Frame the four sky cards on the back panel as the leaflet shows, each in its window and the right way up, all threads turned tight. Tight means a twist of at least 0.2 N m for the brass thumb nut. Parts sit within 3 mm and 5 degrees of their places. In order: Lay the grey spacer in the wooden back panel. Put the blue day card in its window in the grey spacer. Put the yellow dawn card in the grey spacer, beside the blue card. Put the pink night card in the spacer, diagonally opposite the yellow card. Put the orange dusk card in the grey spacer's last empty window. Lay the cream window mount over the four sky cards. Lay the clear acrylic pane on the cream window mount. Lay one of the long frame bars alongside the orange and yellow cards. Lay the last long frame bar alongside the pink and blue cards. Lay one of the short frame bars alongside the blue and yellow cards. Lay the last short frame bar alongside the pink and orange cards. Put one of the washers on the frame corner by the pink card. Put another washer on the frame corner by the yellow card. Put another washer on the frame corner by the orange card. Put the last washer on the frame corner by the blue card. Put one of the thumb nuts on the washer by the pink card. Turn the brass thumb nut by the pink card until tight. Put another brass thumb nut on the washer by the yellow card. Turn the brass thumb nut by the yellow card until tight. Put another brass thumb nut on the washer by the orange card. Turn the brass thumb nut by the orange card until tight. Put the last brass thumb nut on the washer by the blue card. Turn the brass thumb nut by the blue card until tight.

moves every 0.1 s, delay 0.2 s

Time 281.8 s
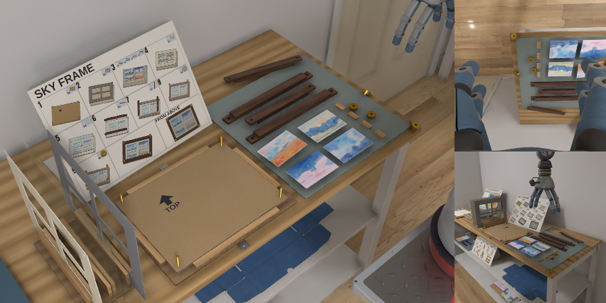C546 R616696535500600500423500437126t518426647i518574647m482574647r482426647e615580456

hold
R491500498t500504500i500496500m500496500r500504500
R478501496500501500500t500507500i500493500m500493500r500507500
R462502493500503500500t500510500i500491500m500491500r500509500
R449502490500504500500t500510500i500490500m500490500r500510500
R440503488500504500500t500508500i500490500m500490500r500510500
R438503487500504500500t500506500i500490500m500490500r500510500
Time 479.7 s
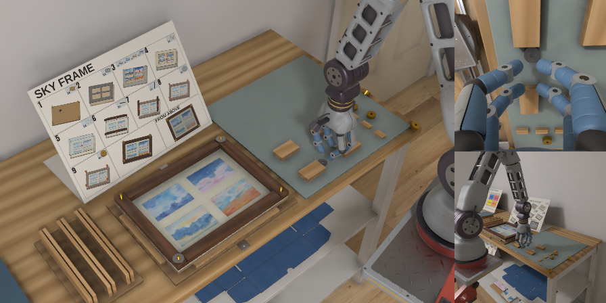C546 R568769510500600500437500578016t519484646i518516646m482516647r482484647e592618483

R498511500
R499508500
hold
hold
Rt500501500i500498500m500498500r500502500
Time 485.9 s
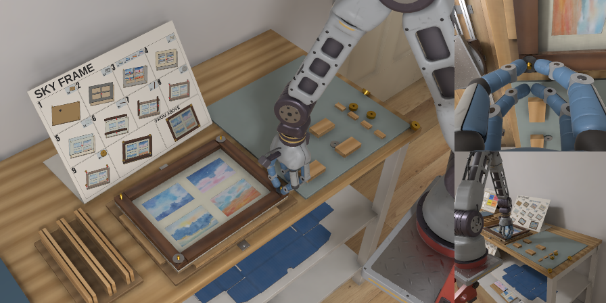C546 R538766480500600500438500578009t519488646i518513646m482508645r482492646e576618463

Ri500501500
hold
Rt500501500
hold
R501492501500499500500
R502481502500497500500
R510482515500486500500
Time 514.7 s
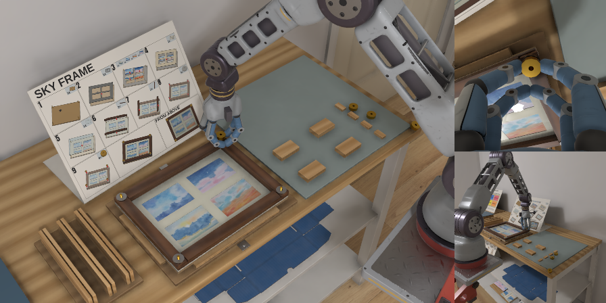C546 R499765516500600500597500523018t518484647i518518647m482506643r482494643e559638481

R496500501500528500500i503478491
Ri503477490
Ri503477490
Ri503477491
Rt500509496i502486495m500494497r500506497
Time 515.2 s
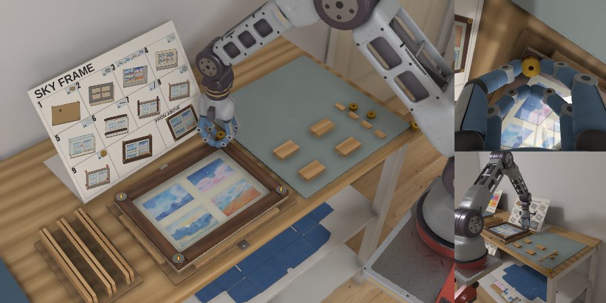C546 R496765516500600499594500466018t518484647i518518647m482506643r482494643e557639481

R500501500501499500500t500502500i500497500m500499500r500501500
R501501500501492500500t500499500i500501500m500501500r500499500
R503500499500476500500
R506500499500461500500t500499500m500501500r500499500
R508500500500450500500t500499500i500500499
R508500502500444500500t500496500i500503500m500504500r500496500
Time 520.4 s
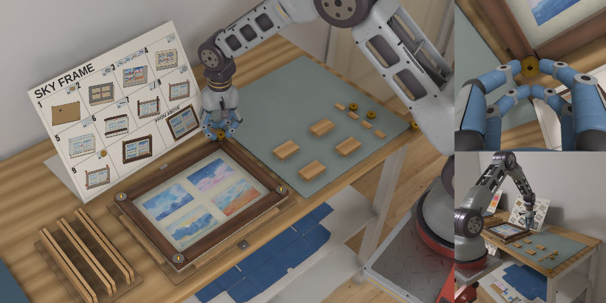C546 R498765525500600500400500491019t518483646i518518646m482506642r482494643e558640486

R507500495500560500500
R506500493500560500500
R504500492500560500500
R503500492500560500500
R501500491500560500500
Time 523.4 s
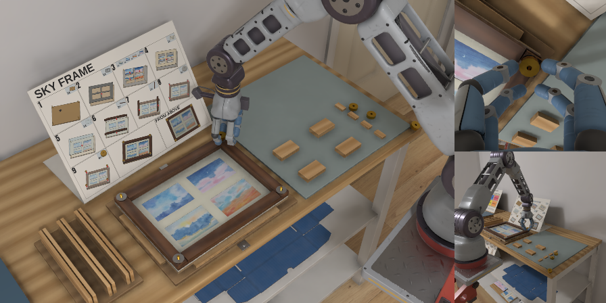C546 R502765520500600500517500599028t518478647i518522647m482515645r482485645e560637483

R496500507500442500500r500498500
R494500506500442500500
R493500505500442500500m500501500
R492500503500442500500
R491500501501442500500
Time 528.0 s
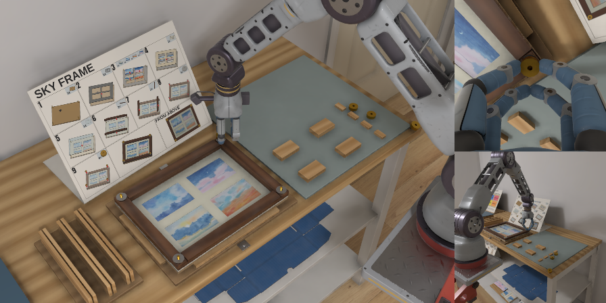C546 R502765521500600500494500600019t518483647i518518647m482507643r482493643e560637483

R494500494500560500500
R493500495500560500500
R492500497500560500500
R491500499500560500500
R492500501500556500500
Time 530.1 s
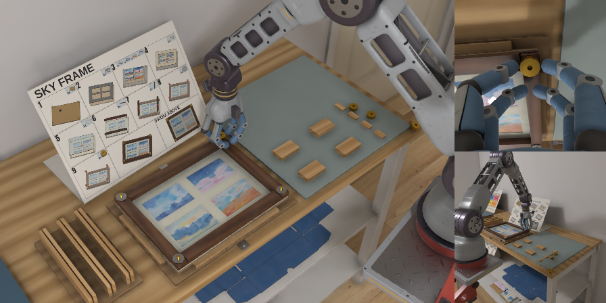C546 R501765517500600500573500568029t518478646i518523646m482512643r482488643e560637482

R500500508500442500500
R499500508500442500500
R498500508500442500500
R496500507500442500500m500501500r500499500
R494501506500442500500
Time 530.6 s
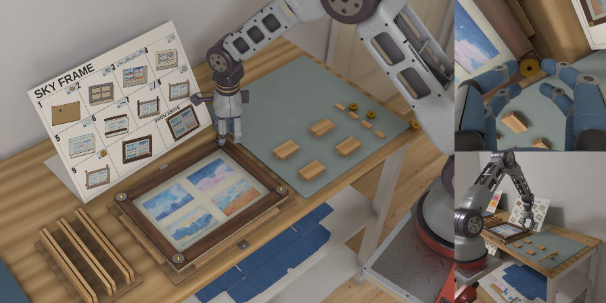C546 R502765521500600500485500599028t518478647i518522647m482520646r482480646e560638484

R493500505500442500500
R492500504500442500500
R492500502500442500500
R492501499500442500500
R492500498500442500500
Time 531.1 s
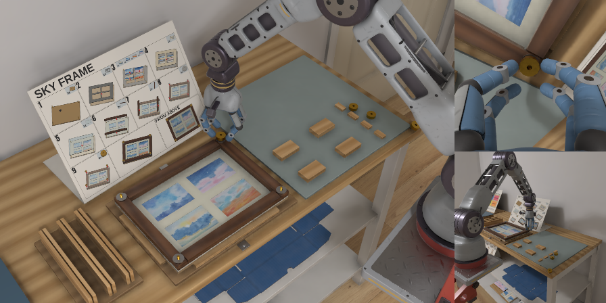C546 R499765525500600500403500524028t518478647i518522647m482521647r482479647e559640486

R492500496500442500500
R493500495500442500500
R494499494501442500500
R496500492500442500500
R498500491500442500500
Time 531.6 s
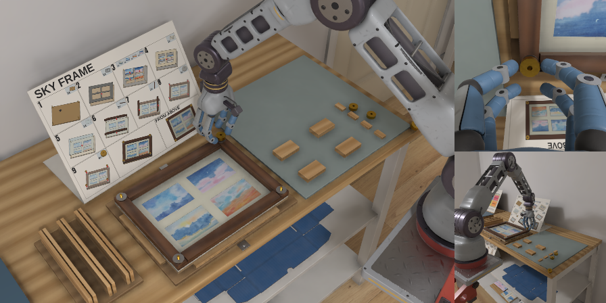C546 R495765523500600500433500426028t518478647i518522647m482521647r482479647e556642485

R500500492500442500500
R501499492500442500500
R503500492500442500500
R505500493500446500500
R504500496500466500500
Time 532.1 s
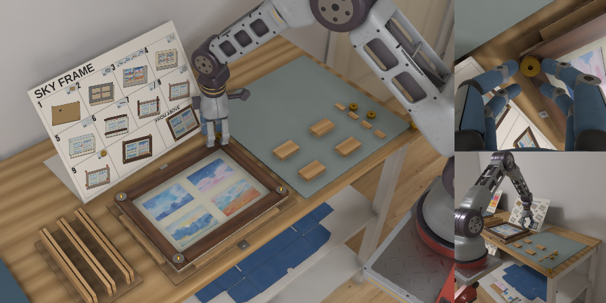C546 R494765519500600500533500406028t518478647i518522647m482521647r482479647e556641483

hold
R500500500500498500500
hold
hold
R499500500500502500500t500502500i500498500m500498500r500502500
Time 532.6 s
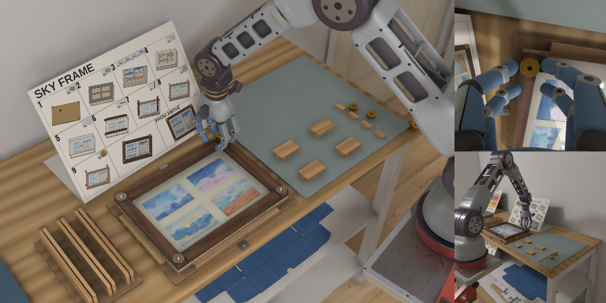C546 R495765517500600500576500435028t518478647i518522647m482521647r482479647e557639482

R499500500500504500500t500505500i500495500m500495500r500505500
R499500501500509500500t500505500i500495500
R498500502500518500500t500505500i500500499m500495500r500505500
R497500504500535500500t500503499i500495498m500497499r500503499
R497500506500550500500t500506497i500488496m500492497r500508497
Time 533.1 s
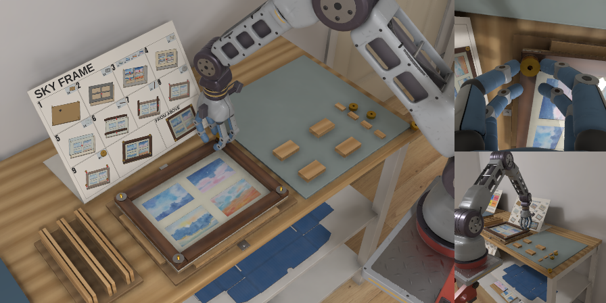C546 R495765517500600500571500430023t518481647i518520647m482518647r482482647e557640482

R498501508500558500500t500509495i500483494m500488494r500512494
R499501509500560500500t500510496i500485495
R501500509500560500500t500511496i500485495m500493497r500507497
R503500509500560500500m500496499r500504499
R505500508500560500500
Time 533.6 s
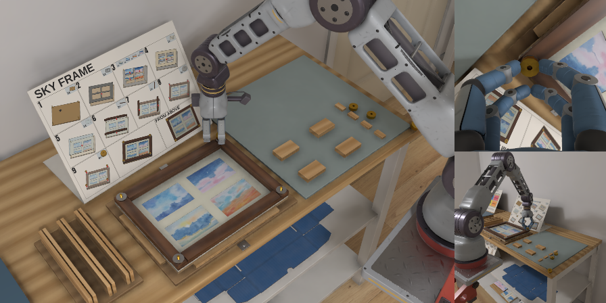C546 R494765520500600500502500400019t518482646i518517646m482507642r482493642e556642483

R506500506500560500500
R507500505500560500500
R508500503500560500500
R509500501501560500500
R509500499501560500500
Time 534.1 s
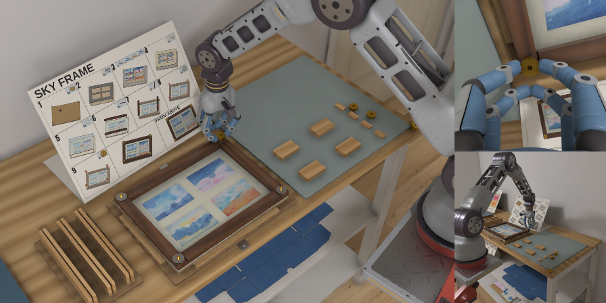C546 R496765524500600500411500454019t518482646i518517646m482506642r482494642e557642486

R508500497500560500500
R507500495500560500500
R506500494500559500500
R505500493500559501500
R503500492500560500500
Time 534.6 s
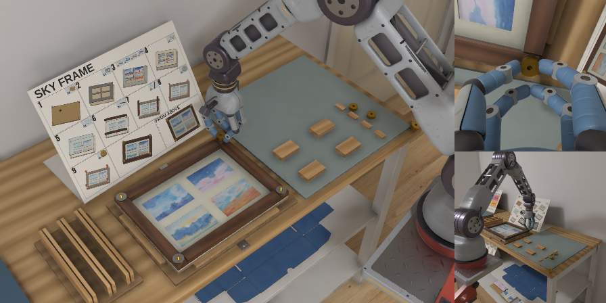C546 R501765524500600500426500567019t518482646i518517646m482506642r482494642e559639485

R501500491500560500500
R499500491500560500500
R497500492500560500500
R495500493500560500500
R494500493500560500500
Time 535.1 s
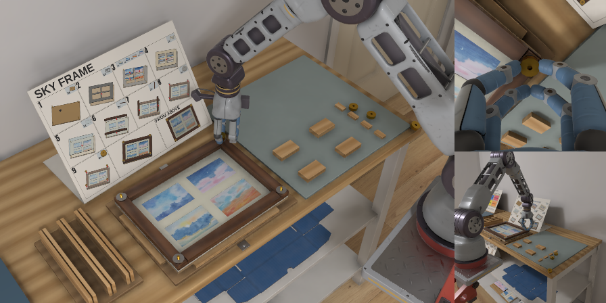C546 R502765520500600500516500599019t518482646i518517646m482506642r482494642e560637483

R492500495500560500500
R492500497500560500500
R491500499500560501500
R492500500500556501500
R495500501500535500500
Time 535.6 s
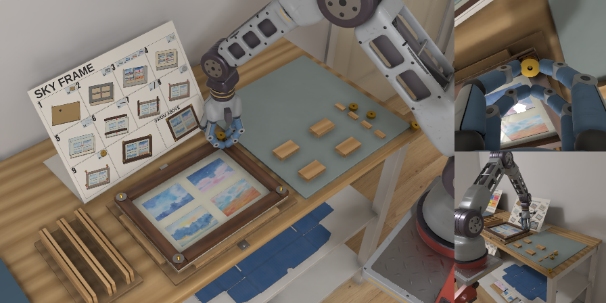C546 R499765516500600500598500519019t518483646i518517646m482506642r482494642e558638481

R498500500500513500500
Rt501509497i499487496m500498500r500502500
R500500500500500500500t501506498i499492497m500503501r500497501
Rt500504499i499495499m500503501r500497501
R500500500500499500500t500501500i500498500m500501500r500499500
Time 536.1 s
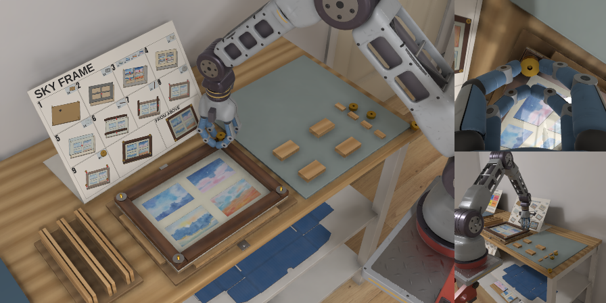C546 R497765516500600500594500466019t518482646i518517646m482507643r482493643e557639481

R501500500500495500500t499500500i500499500m500498499r500502499
R503500500500481500500t500500499i500500499m500499499r500501499
R505501499500465500500t500499499i500500499
R507500500500453500500i500501500m500501500r500499500
R508500502500446500500t500497500i500502500m500503500r500497500
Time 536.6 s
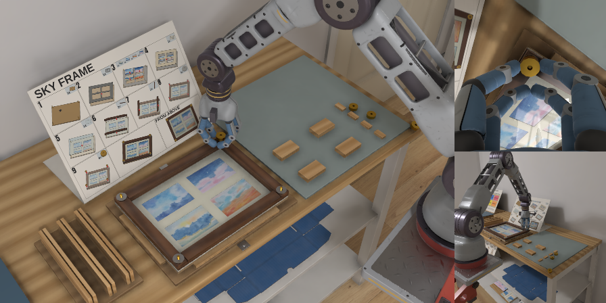C546 R497765516500600500598500478022t518481647i518519647m482508643r482492643e558638481

R508500503500443500500i500502500
R507500505500442500500i500501500m500505501r500495501
R506500507500442500500t500500501m500508502r500492502
R504500507500442500500t500501500m500509503r500491503
R502500507500442500500m500507503r500493503
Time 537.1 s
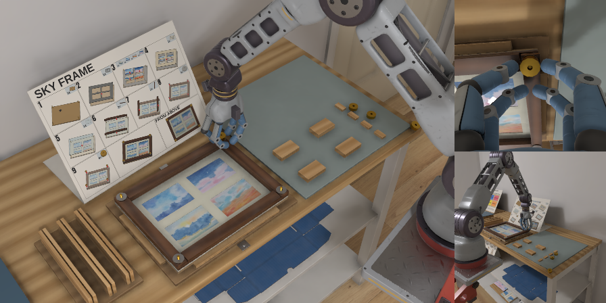C546 R501765517500600500573500568028t518478646i518522647m482511643r482489643e560637482

R501500508500442500500m500505502r500495502
R500500509500442500500
R498500509500442500500
R496500508500442500500
R494500506500442500500
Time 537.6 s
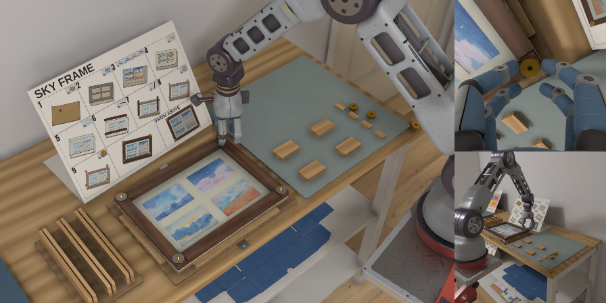C546 R502765521500600500475500597027t518479646i518522647m482521646r482479646e560638484

R493500504500442500500
R492500503500442500500
R491500502500442500500
R491501500500442500500
R492500498500442500500
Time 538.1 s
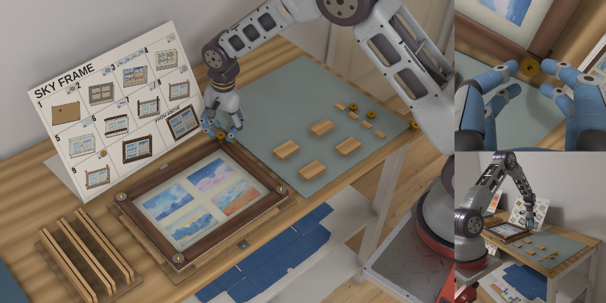C546 R499765524500600500406500534027t518479646i518522647m482521647r482479646e559640486

R493500496500442500500
R493500495500442500500
R494500494500442500500
R496499492500442500500
R498500491500442500500
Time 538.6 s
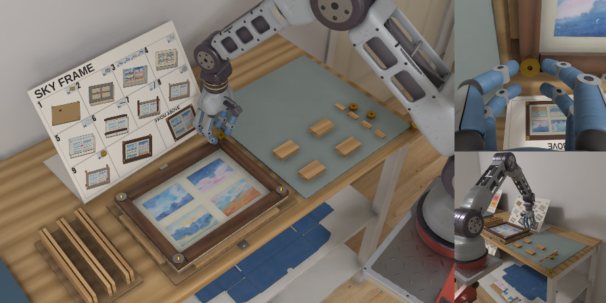C546 R495765523500600500433500426027t518479646i518522647m482521647r482479646e556642485

R500500491500442500500
R501500492500442500500
R503500492500442500500
R505500493500446500500
R503500496500466500500
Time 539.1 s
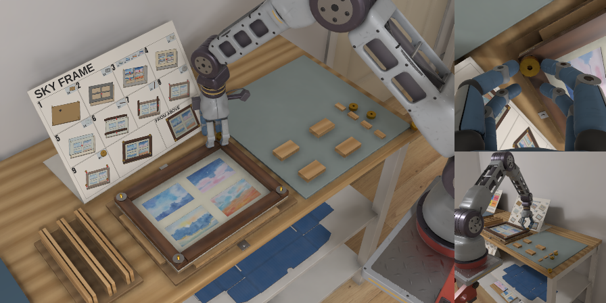C546 R494765519500600500523500403027t518479646i518522647m482521647r482479646e556641483

R501500499500487500500
hold
hold
R500501500500502500500t500501500i500498500m500498500r500501500
R500500500500503500500t500504500i500495500m500495500r500505500
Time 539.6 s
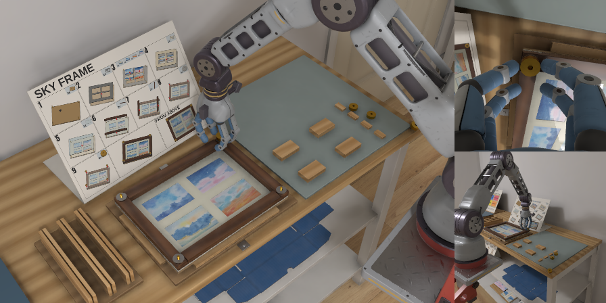C546 R495765517500600500576500435027t518479646i518522647m482521647r482479646e557640482

R499500501500506500500t500508500i500492500m500492500r500508500
R499500501500512500500t500501500i500499500m500495500r500505500
R498501503500524500500t500498500i500500499m500495500r500505500
R497501504500537500500t500507497i500489496m500493497r500507497
R497500507500549500500t500521492i500471487m500476488r500524488
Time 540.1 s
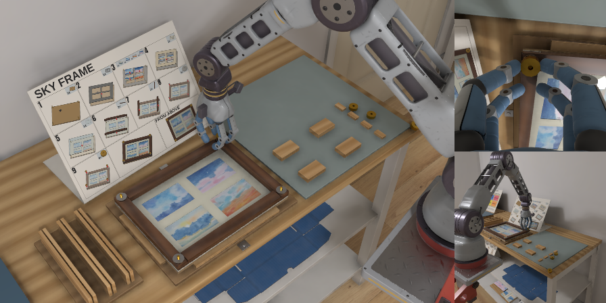C546 R495765517500600500569500428023t518481647i518520648m482515647r482485647e556640482

R498499508500556501500t500531484i500458475m500464476r500536476
R499500509500559501500t501533481i500455470m500466475r500534475
R501499509500560500500r500532476
R503499508500560500500m500468477r500532477
R505499507500560500500t500532482
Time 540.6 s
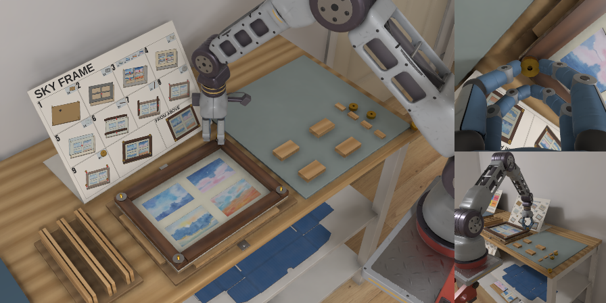C546 R494766521500600500487500401017t518484646i518517646m482505642r482495642e556642484

R507499506500560500500
R508499504500560500500
R508499502500560500500
R508499501500560500500
R508499499500560500500t500530484i500458474m500471480r500529480
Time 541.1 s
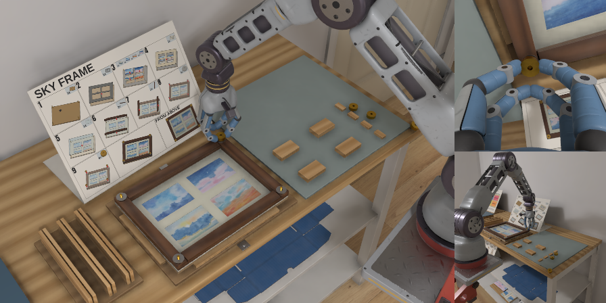C546 R497766524500600500405500468017t518484646i518517646m482505642r482495642e557641486

R508499497500560500500t500531483i500457473m500470479r500530479
R507499495500560501500t500532482i500456471m500468477r500532477
R506499494500557501500t500530484i500458474m500470480r500529480
R504499495500544500500t500525488i500464481m500477486r500523486
R502499497500529500500t500524489i500465482m500478487r500522487
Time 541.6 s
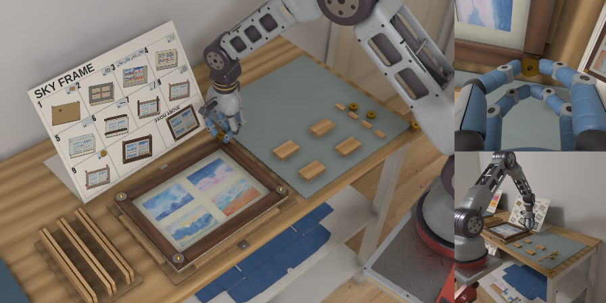C546 R501766524500600500421500562017t518484646i518517646m482505642r482495642e560639485

R501499498500514500500t501518493i500474488m500486493r500514493
R500499500500505500500t501519492i500473487m500484492r500516492
R500500500t501523489i500468483m500480488r500520488
Rt500526487i500464480m500476485r500524485
R500500500500502500500t500530484i500459475m500471480r500529480
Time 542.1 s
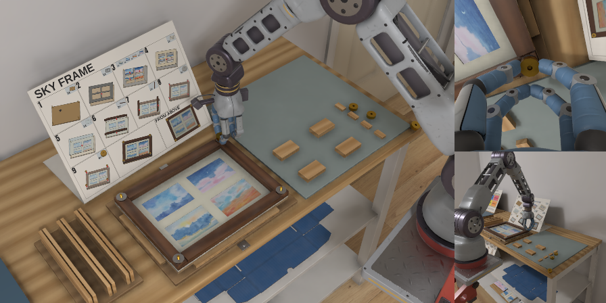C546 R502765522500600500469500595018t518483647i518517646m482505643r482495643e560638484

R500500499500510500500t500533481i500456471m500468476r500532477
R501499497500519500500
R501499497500524501500m500468477
R500500497500525501500
R500499496500525500500
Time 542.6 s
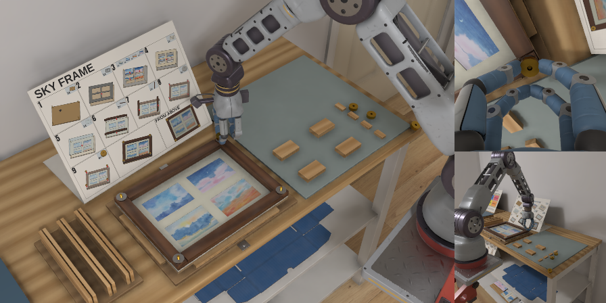C546 R502765521500600500483500598017t518483646i518516646m482505643r482495642e560638484

R500499496500525500500
R499499497500525500500
R499499497500523500500
R499499498500515500500
hold
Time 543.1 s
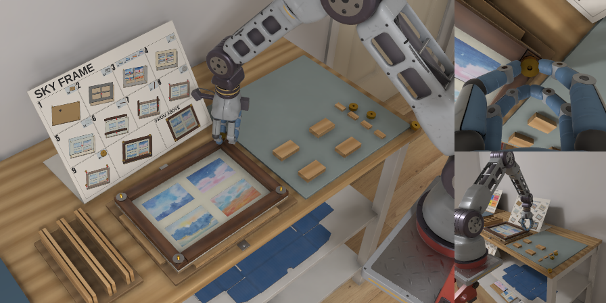C546 R502766519500600500524500597017t517483646i518516646m482505643r482495642e560637483

hold
R500499499500507500500
R499499498500515501500
R499499498500518501500
R499499498500517500500
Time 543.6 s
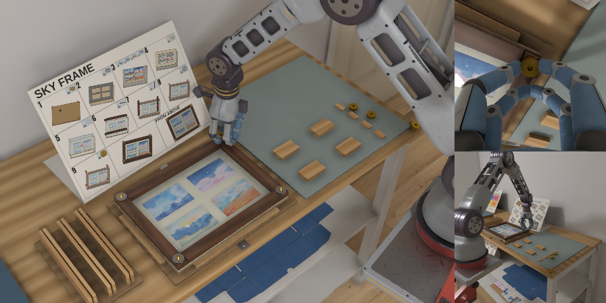C546 R502766518500600500544500590017t517483646i518516646m482505643r482495642e560637483

R499499499500511500500
hold
hold
R500499499500509500500
R499499498500517500500
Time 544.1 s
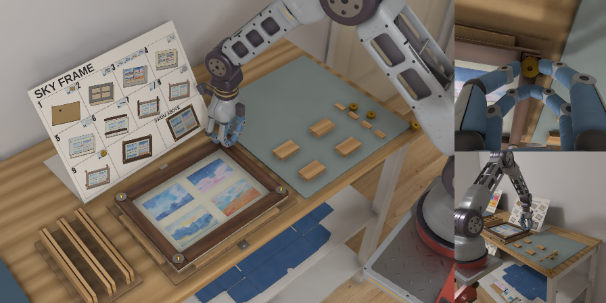C546 R501766518500600500562500578017t517483646i518516646m482505643r482495642e560637482

R499499498500513500500
hold
hold
R499499499500510500500
R498499498500517500500
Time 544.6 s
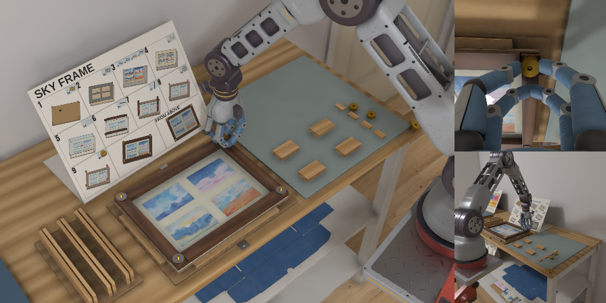C546 R501766517500600500574500568017t517484646i518517646m482505643r482495642e559637482

R499499499500513500500t502532482i499456471
Ri499456471
Ri498456471
Ri498456471
Rt502525488i499465481m500475484r500525484
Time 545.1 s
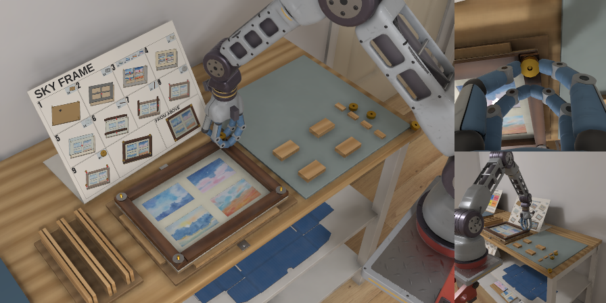C546 R500766517500600500583500555017t517483646i518517646m482505643r482495642e559637482

Rt500509497i499487496m500491496r500509496
Rt500499500i500500501m500500501r500500501
Ri500500499m500500499r500499500
Rt500500499i500500499m500500499
Rt500500499i500500499m500500499r500500499
Rt500498500i500502500m500502500r500498500
Rt501494500i500506500m500509501r500491501
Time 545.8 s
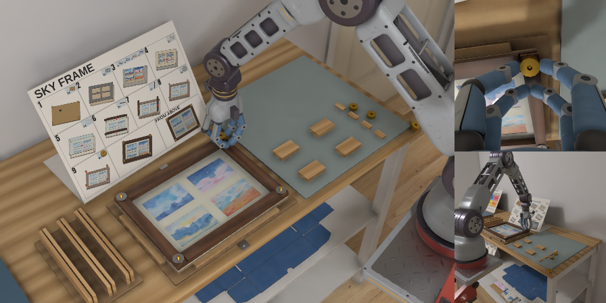C546 R501765517500600500584500555022t517481646i518519647m482507643r482493643e559637482

Rt501494500m500513502r500488502
Rt501497500i500502500m500512503r500488503
Rt501501500m500508502r500492502
hold
R500498500m500502500r500498500
R501489500m500502500r500498500
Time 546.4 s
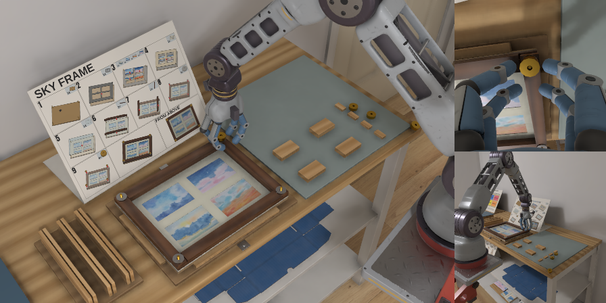C546 R501765517500600500584500555033t518475646i518524647m482520646r482480646e559637482

R506481503500497500500
R523485511500489500500
R540495520500481500500
R551501524500476500500
R553502526500474500500
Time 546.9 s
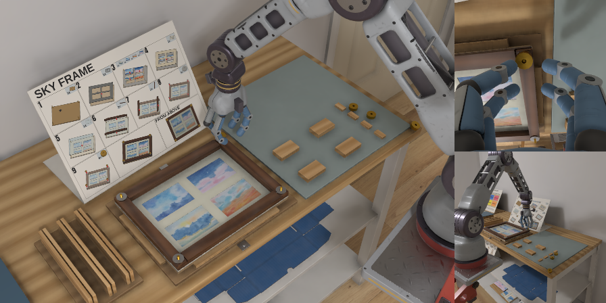C546 R505760519500600500579500561031t518476646i518523647m482523646r482477646e564633481

R554503526500473500500
R554503526500473499500
R554503526501474499500
R553502526501474500500
R553502525500474500500
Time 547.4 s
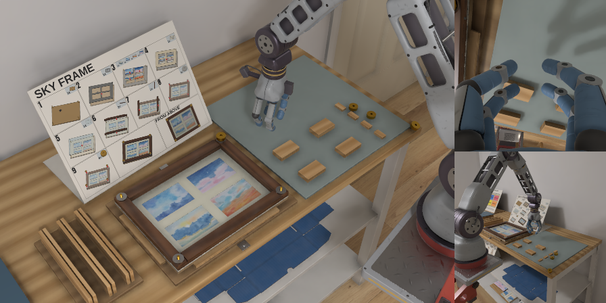C546 R533761532499600500543501590031t518476646i518523647m482523646r482477646e578627489

R553503526500474499500
R554503526500473499500
R554503526500473499500
R554503526500474499500
R553503526501474499500
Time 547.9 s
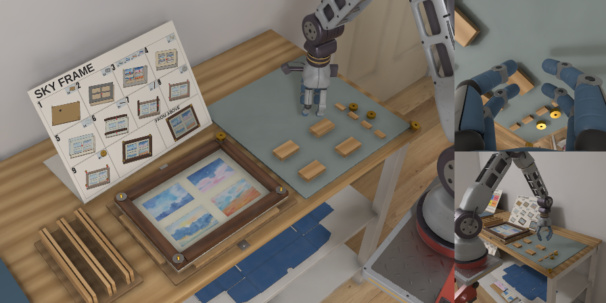C546 R562762546499600500496500600031t518476646i518523647m482523646r482477646e593625497

R551502525501474500500
R547502523500476500500
R537502518500482499500
R525502512500488499500
R512501506500493499500
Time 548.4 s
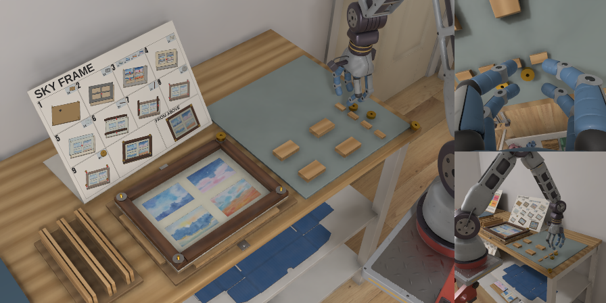C546 R589764560499600500451500587031t518476646i518523647m482523646r482477646e607626504

R504500502
hold
hold
R497508498
R496516497
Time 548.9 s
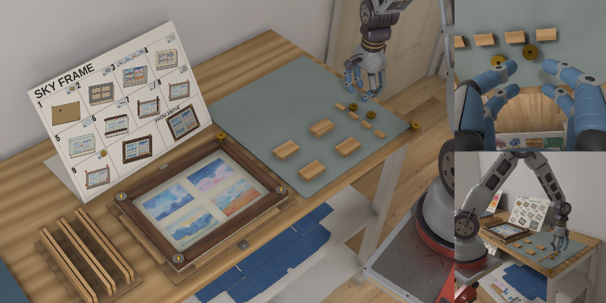C546 R596764563500600500441500581031t518476646i518523647m482523646r482477646e610627506

R496519498
R498516498
R499514499
R500512500
R500507500
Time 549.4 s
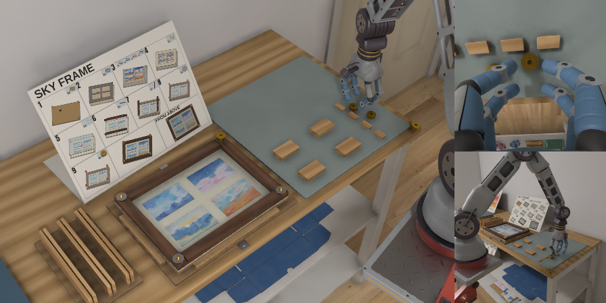C546 R595770562500600499441501581031t518476646i518523647m482523646r482477646e608631510

R500502500
hold
hold
Rt500503500i500496500m500497500r500503500
Rt500506500i500495500m500494500r500506500
Rt500509500i500494499m500491500r500509500
